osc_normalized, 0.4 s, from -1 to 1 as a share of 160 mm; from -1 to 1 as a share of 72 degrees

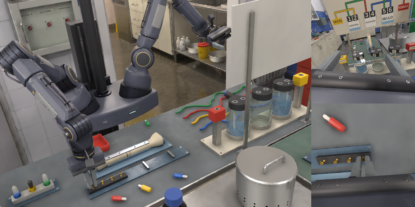R 520 -269 38, 0 0 -100, -1 -100 0, 8. L 318 543 299, 100 -4 -8, -6 -96 -28, 110. Base. Camera 1340 -429 741, -78 41 -47, 51 86 -9

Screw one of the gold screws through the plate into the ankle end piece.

[-0.003, 0.003, 0.080, -0.001, 0.001, 0.007, 1.00, 0.000, 0.000, 0.000, 0.000, 0.000, 0.000, -1.00, 0.000, 0.000, 0.000]
